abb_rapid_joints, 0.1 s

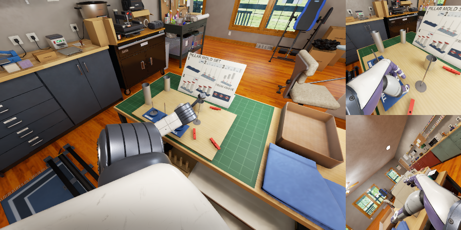R joints -9 23 43 120 -87 47 -145, 471 -401 317, 60 80 3, 78 -60 18, 96, tips 15 -12 123, 21 106 124, 4 106 125, -13 107 122, -28 104 102. L joints -20 33 24 131 -2 -94 106, 386 522 113, 54 10 -84, 17 -98 0, 9, tips 15 -30 125, 15 -64 126, 7 -43 74, -10 -41 66, -22 -39 60. Torso joints 771. Base. Head 65 44. Camera 84 75 626, 30 65 -69, 91 -42 0
T_ROB_R: MoveAbsJ [-9.4,23.3,43.1,120.0,-86.8,46.9,-145.2], vmax, fine, tool0;
T_ROB_R: g_MoveTo 96.0;
T_ROB_R: Set_thumb [14.9,-12.0,123.1];
T_ROB_R: Set_index [21.1,105.6,124.2];
T_ROB_R: Set_middle [3.9,106.3,125.3];
T_ROB_R: Set_ring [-12.5,106.7,121.6];
T_ROB_R: Set_little [-28.1,104.4,102.2];
T_ROB_L: MoveAbsJ [-19.7,33.5,23.7,130.6,-2.0,-94.1,105.6], vmax, fine, tool0;
T_ROB_L: g_MoveTo 8.6;
T_ROB_L: Set_thumb [15.0,-30.1,124.7];
T_ROB_L: Set_index [15.2,-64.2,126.0];
T_ROB_L: Set_middle [6.7,-43.1,74.0];
T_ROB_L: Set_ring [-9.7,-40.7,66.0];
T_ROB_L: Set_little [-21.5,-38.6,59.7];
Set_torso [770.5];
Set_base [0.0,0.0,0.0];
Set_head [65.3,43.9];

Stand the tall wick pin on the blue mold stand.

T_ROB_R: MoveAbsJ [-9.3,23.4,42.9,119.9,-86.9,46.9,-145.1], vmax, fine, tool0;
T_ROB_L: MoveAbsJ [-17.4,33.6,21.7,128.1,-2.8,-93.4,105.8], vmax, fine, tool0;
T_ROB_L: Set_thumb [14.9,-29.6,124.7];
T_ROB_L: Set_index [15.0,-64.0,126.0];
T_ROB_L: Set_middle [6.7,-43.2,74.1];
T_ROB_L: Set_ring [-9.7,-40.8,66.0];
T_ROB_L: Set_little [-21.2,-39.0,59.3];
Set_base [-0.1,0.2,0.0];
